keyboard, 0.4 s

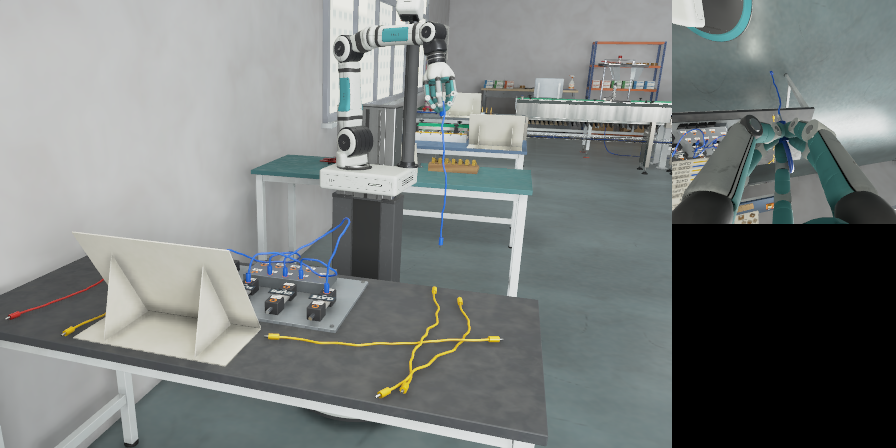R 360 168 1939, 14 96 -23, 36 -26 -89, 11, tips 0 -10 144, 9 -2 146, 8 10 144, -12 13 144, -12 -6 146. Base. Camera 1499, 0 29 96, 100 -1 0

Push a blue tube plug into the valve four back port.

> w1 x2 B -49 -27 -0.1
